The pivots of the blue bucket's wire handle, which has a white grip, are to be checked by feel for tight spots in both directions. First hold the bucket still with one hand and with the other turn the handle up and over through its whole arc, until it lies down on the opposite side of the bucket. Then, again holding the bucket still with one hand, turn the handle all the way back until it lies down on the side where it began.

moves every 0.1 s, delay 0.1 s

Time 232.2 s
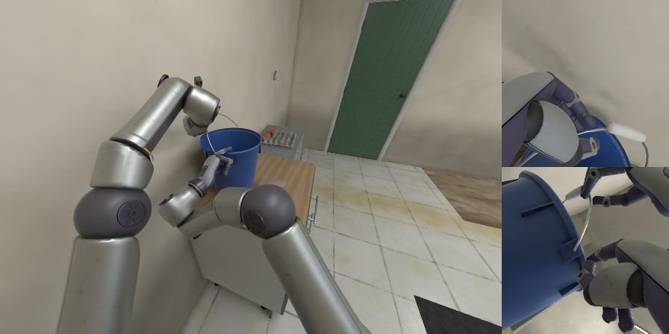C534 R483588383571538559496418558000t536586604i529625633m505528583r489525577 L458551412526537589592461489016t517463637i524433638m506429638r487432633

R500505500i500501499 Lt500499500
Ri500500499 Lm500501500
Ri500499500
Ri499495502 L499500500500500499500t500501500m500504500r500502500
R499501501i500496502 L493501501501498494500
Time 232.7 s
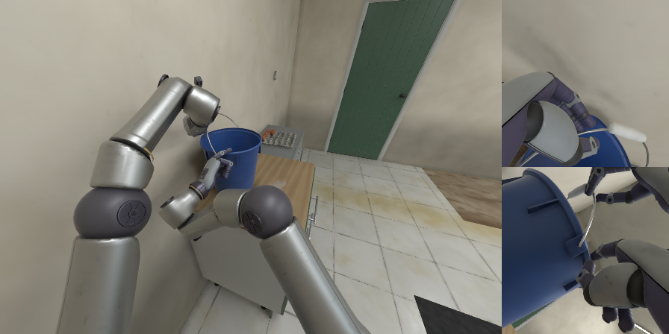C534 R483589383572538558497418558000t536586604i530628631m506528583r489525577 L458551412526536589591461489014t517462637i524434638m506430638r487431633

R499501502i500495502 L485504502502496487500m500505499
R500501502i499495502 L479513501501493479500m500502499
L476521499500490473500
R500501501 L478527497499488470500m500499500
Ri499495503 L482529496498487470500t500504500i500497500m500496500r500497500
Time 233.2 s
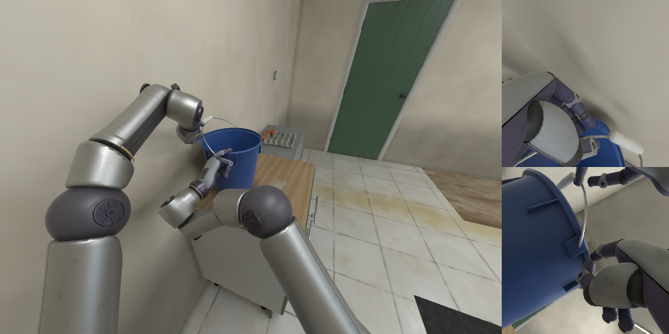C534 R483589384572538559497418558000t536586604i530626631m505528583r489525577 L447559412524524594569428501013t517463637i524434638m505434637r487432634

Ri499494503 L486531496498486471500i500496500m500496500r500496500
L488531496499485473500r500496500
Ri499493503 L492530496499486475500
L496529496498488477500
Ri499493503 L498523496498490482500
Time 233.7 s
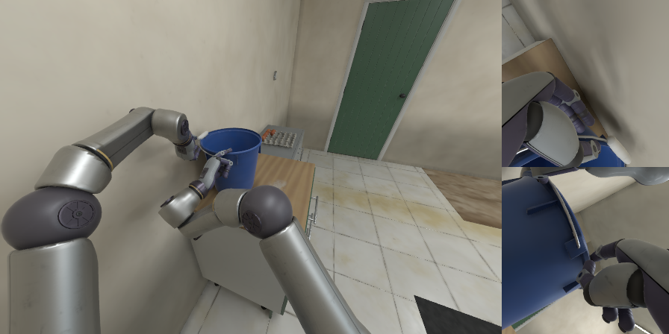C534 R483588384571538559497418557000t536586604i530625632m506528583r489525577 L441576410509518598523404515021t517467637i524430638m505430637r486427634

L500514496498493488500r500502500
Ri499493503 L501508498499496494500
hold
hold
hold
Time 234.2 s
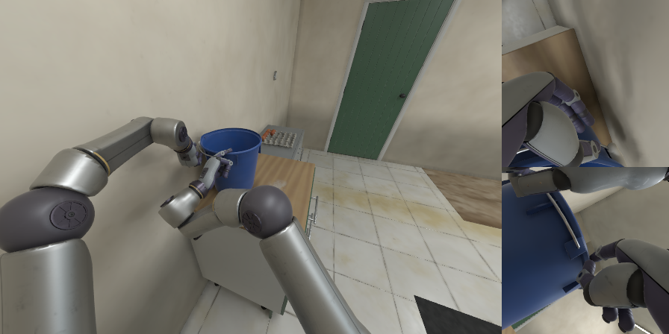C534 R483588384571538559497418557000t536586604i529625633m506528583r489525577 L441580409504518598511402518021t517467637i524430638m506430637r486429634

L500493502500504505500t500497500i500504500m500503500r500504500
L500485505501508510500t500499500i500501500m500500501
L501476507503511515500t500499500i500501500m500501500r500502500
Ri499493502 L503468507503514519500t500499500r500502499
L506465507503515522500i500501500
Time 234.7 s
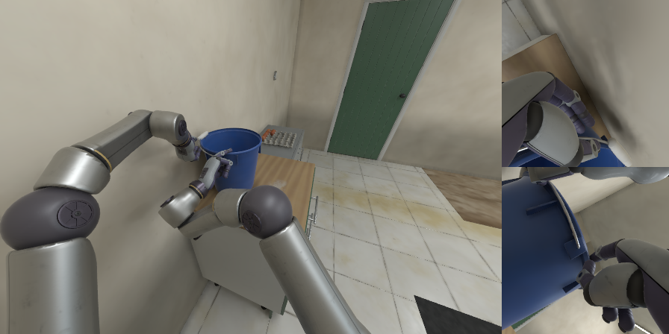C534 R483588384571538559497418557000t536586604i529624633m505528583r489525577 L442570411516518597534407512018t517466637i524431638m506431638r486429635

L509467507504515522500r500503499
L512469506504514522500r500501500
Ri499492503 L515469505505512522500t500499500m500501500
L518473503504510521500
L517478501503508518500r500501499
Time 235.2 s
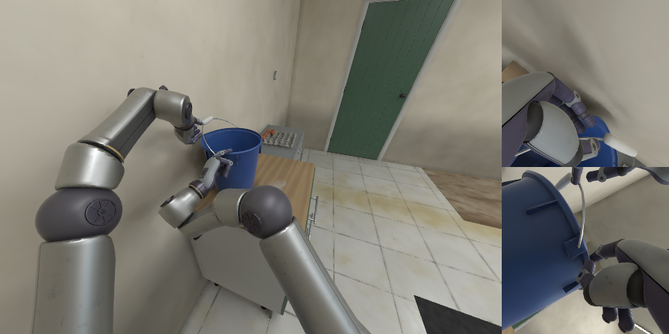C534 R483588384572538559497418557000t536586604i529624633m505528583r489525577 L449553414531522592570429493016t517464637i524432638m506432638r487430634

Ri499492503 L515485499502506514500i500501500
R500501500 L512490498501504510500
R500494500 L507495498501501506500t500499500
R498488499 L502499500r500499500
R484489491500499499500i500496502 L499500501500500499500m500501500r500499500
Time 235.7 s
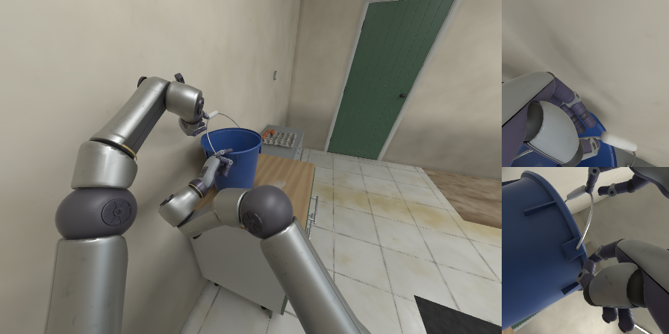C534 R483586384572538558496418558000t536586604i529617635m506528583r489525577 L455548413533525591580441487014t517463637i524433638m505433638r487431633

R468494483500498499500i500504499 L498502501500500497500t499500500r500502500
R461497479501498498500i501507498 L498502501
R461498480501498498500 Lr500503500
R458499485502498498500i500504498 L499500500t500501500r500502500
R457500492502499498500 Lr500502500
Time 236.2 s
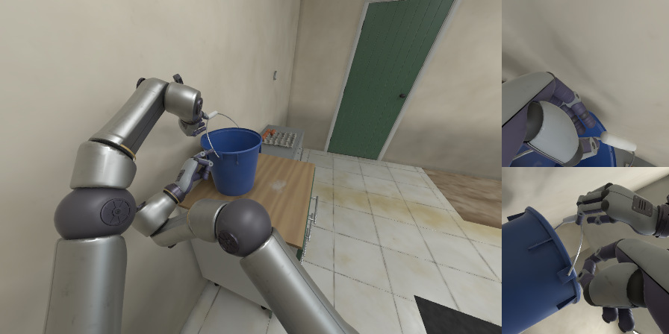C534 R463584374571535562492418556000t536586604i529623633m505528583r489525577 L454549413534525591579439487014t516463637i524433638m505433637r487432634

R468501510503500498500
R481501526503500499500 Lr500501500
R498503535503501499500
R510503534504502498500 Lr500499500
R515503536504502498500
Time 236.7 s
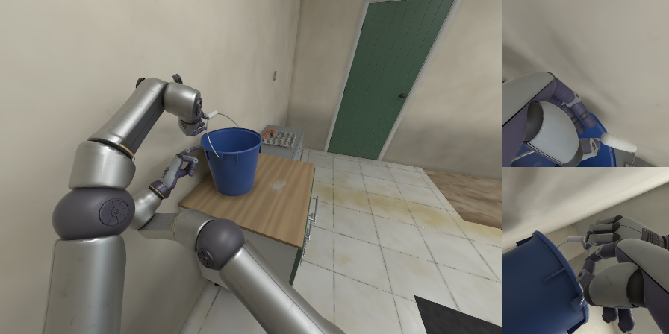C534 R455585386573530561491415552000t536586604i529624632m506528583r489525577 L454549413534525591579439487014t516464637i524433638m506433637r487433634

R513502532503501499500
R510502523502501499500
R506502512
R502508505 Lr500501500
R500514502
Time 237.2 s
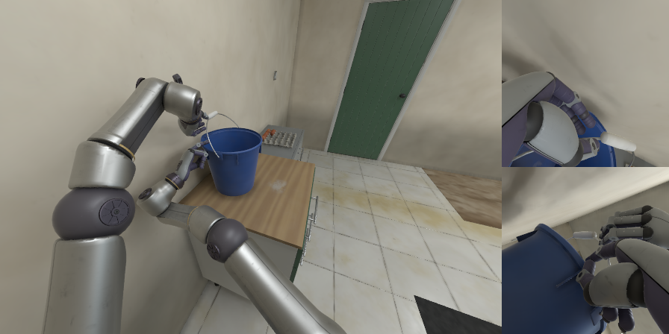C534 R460586397575527561491414550000t536586604i529624632m506528583r489525577 L454549413534525591579439487014t516464637i524433638m506433637r487432634

R499511500
R500504500
hold
Ri500497502
Ri500496502
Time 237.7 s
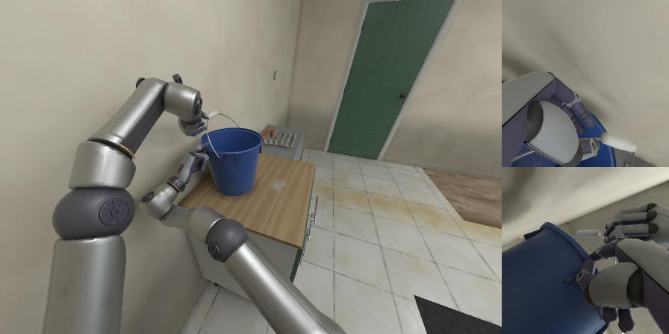C534 R460589397575527561491413549000t536586604i530627631m506528583r489525577 L454549413534525591579439487014t516464637i524433638m506433637r487433634

hold
L502500500
R501502501i499495502 L507498498499501504500
R502502502i499495502 L514496496499502510500
Ri499494503 L522495492499502517500
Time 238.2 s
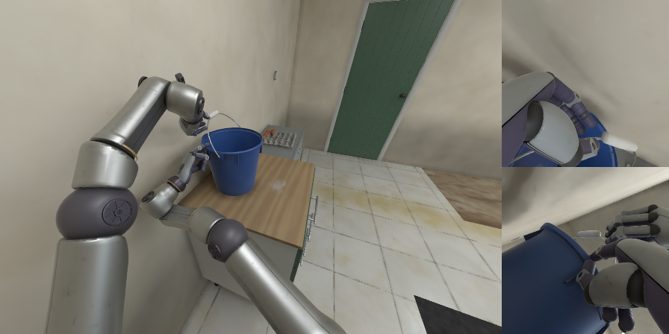C534 R461589397575527561491413549000t536586604i530626632m506528583r489525577 L457548412533528590582445487014t516464637i524433638m506433637r487433634

L527496488498502523500
L530498488498502527500
Ri499493502 L531500490498502529500
L532504492498501531500
Ri499495502 L532507492498501533500
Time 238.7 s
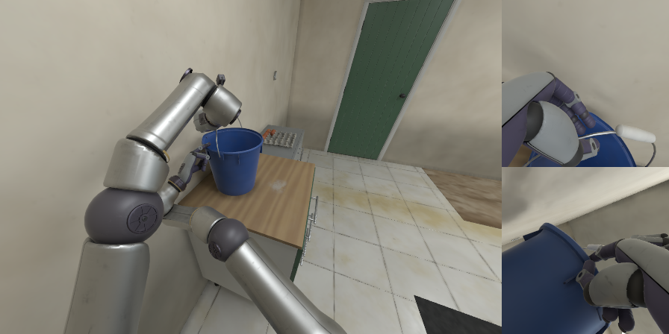C534 R461589398575527561491413549000t536586604i529624632m505528583r489525577 L472548406518544588598491485014t516464637i524433638m506434637r487433634

Ri499495502 L532510493498501534500
L530511493498501534500
L527512494499501532500
L523511494500502530500
L520511495501502526500
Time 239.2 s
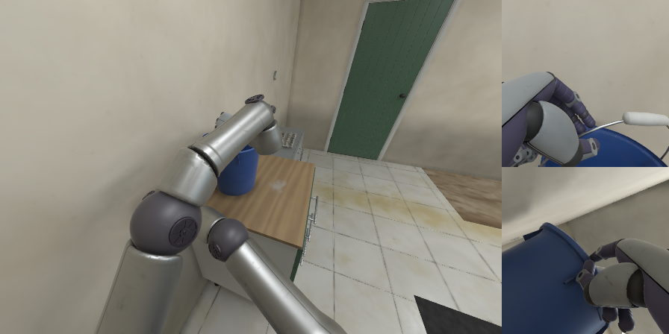C534 R461589398575527561491413549000t536586604i529624632m505528583r489525577 L486554402490549586585549481015t516464637i524433638m505433638r487433634

L517511497501502521500
L513510498501502515500
Ri499494503 L508507498501501510500
L504504499500500505500
hold
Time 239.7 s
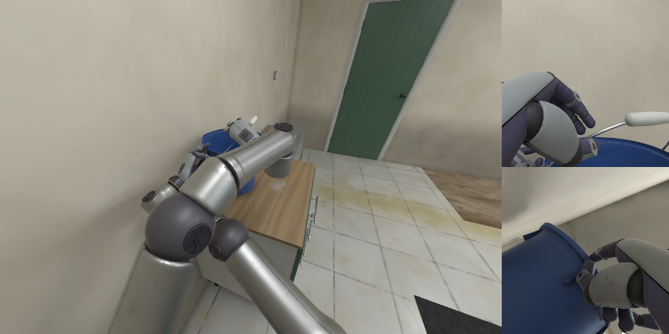C534 R461589398575527561491413549000t536586604i529625633m506528583r489525577 L492558401480544588569570480015t516464637i524433638m505433638r487433634

L499500500500500500500t500499500
Ri499495502
hold
L501501500500500501500
L504504499500501505500
L508509497501502510500
L512514496501503516500
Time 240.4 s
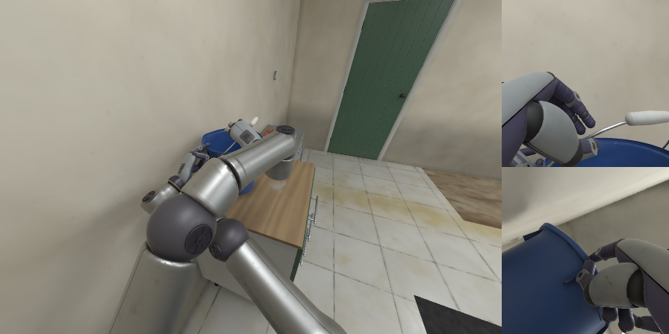C534 R461589398575527561491413549000t536586604i529625633m506528583r489525577 L493559401479543588565573480014t517464637i524433638m505433638r487433634

Ri499494502 L514518495501504520500t500504500i500496500m500496500r500496500
L513519495502504522500t500506500i501495500m500494500r499494500
L510519495502505523500t500504500i500497500m500497500r500497500
L508520496501505523500t500508500i501494500m500494500r499494500
L506521497501505522500t500505500i500497500m500497500r500497500
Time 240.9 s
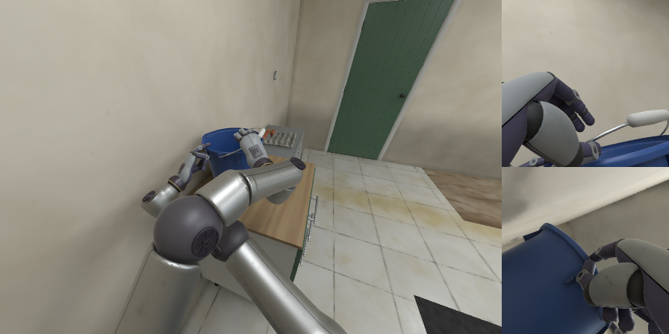C534 R461589398575527561491413549000t536586604i529624633m506528583r489525577 L500568398472530591529593478023t517469637i524429638m505429638r486428634

L504523499501505520500t499514500i501492500m500492500r499492500
L501523500500505518500t499513501i500498500m500497500r500497500
R500502500 L500515500501504513500t499509500i501493500m500493500r499493500
L499510501501503509500t500505500
L500505500500502505500t500501500
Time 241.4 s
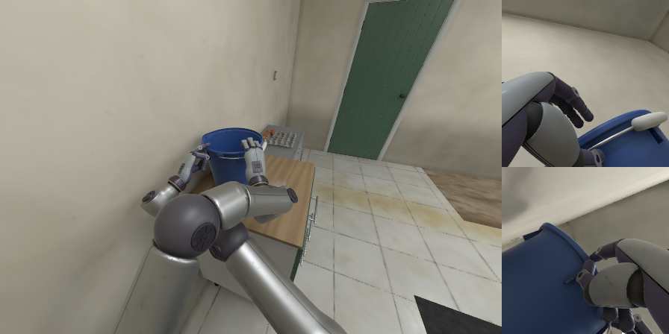C534 R461589398575527561491413549000t536586604i529624633m506528583r489525577 L501577398471519594497598479044t516481637i525420638m506420638r486419634

hold
Lt500498500
hold
R499500500 L501500499t500499500
R498492499 L505500493
R498485495 L511498484500499500500t500501500i500498500m500498500r500498500
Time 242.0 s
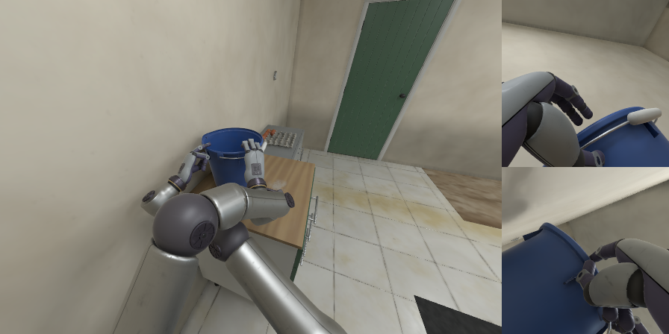C534 R460588397575527561491413549000t536586604i529622633m506528583r489525577 L502578397472518594494598479046t517480637i525418638m506418638r485417634

R499484486500501497500i500499501 L520489472499498498500
R502487477501501495500i500504499 L527481462497496497500t500503500i500496500m500496500r500496500
R505487471502501494500 L532478453495496496500t500509500i501492500m500491500r499492500
R507487468503501494500i500503498 L532480449494496496500t500510500i501490500m500490500r499490500
R508488469503500494500 L529484449493497497500
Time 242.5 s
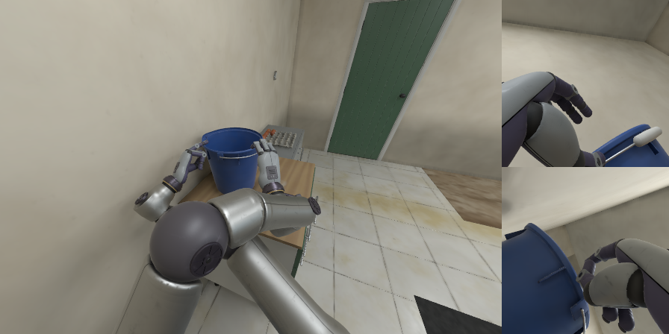C534 R461580387577520561485413548000t536586604i529623634m506528583r489525577 L515571378468524592500597474059t517486637i526411638m506410638r485410634

R509488471503500495500 L527488452493498498500
R507490477502501496500i500501500 L519492462494499498500
R506494484501501497500 L512495474495500499500
R503497492 L506498487
hold
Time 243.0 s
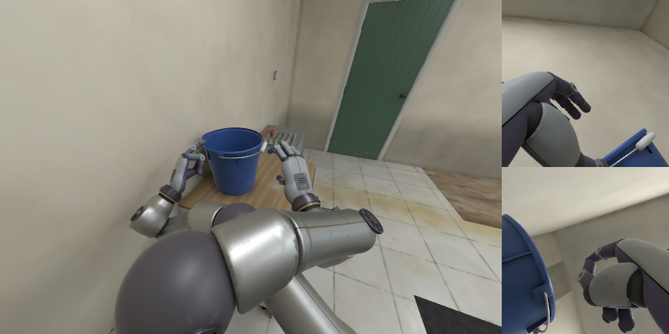C534 R465575375578511562478413544000t536586604i529624633m505528583r489525577 L525566357467535588503593464069t517491637i526406638m505405638r484405634

hold
hold
hold
hold
L500500500
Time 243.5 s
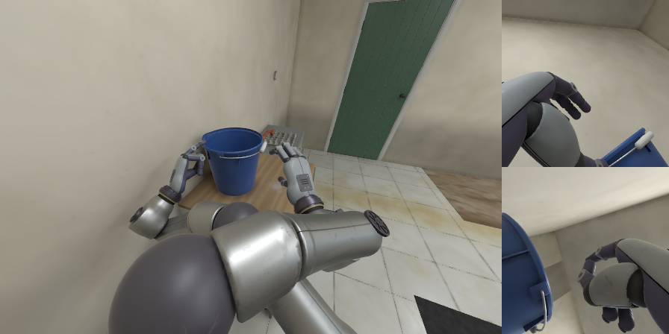C534 R465575374578511561478413544000t536586604i529624633m506528583r489525577 L525566357467535588503593464069t517491637i526406638m505405638r484405634

hold
hold
hold
hold
hold
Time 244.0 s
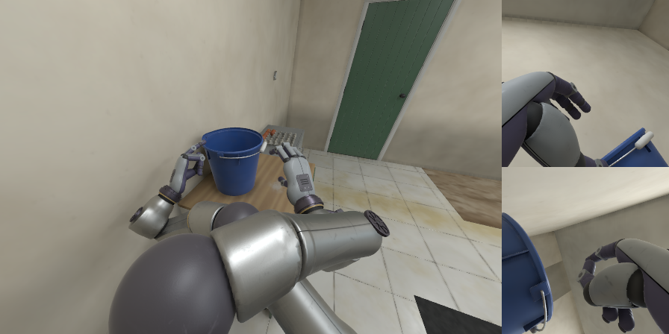C534 R465575374578511561478413544000t536586604i529624633m506528583r489525577 L525566357467535588503593464069t517491637i526406638m506405638r484405634

done
